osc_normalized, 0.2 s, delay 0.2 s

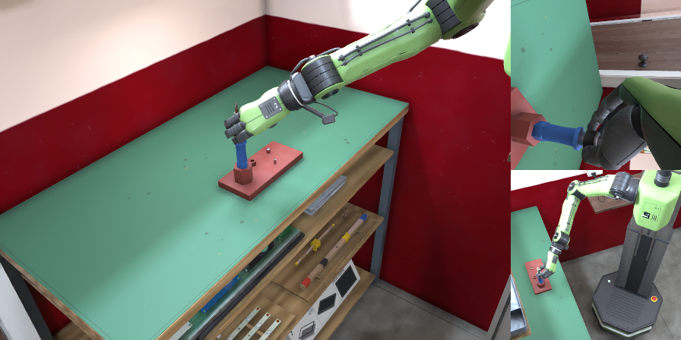R 432 -447 149, 46 -60 -65, 79 61 0, 20, tips 15 28 124, 21 63 126, 4 63 125, -13 58 121. Base. Camera 469 439 680, -6 -81 -58, -99 11 -5

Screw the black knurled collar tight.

[0.004, -0.012, 0.006, 0.244, 0.025, -0.551, 0.92, 0.000, 0.000, 0.000, 0.000, 0.000, 0.000, -0.001, -0.010, -0.002, 0.000, 0.000, 0.000, 0.000, 0.000, 0.000]
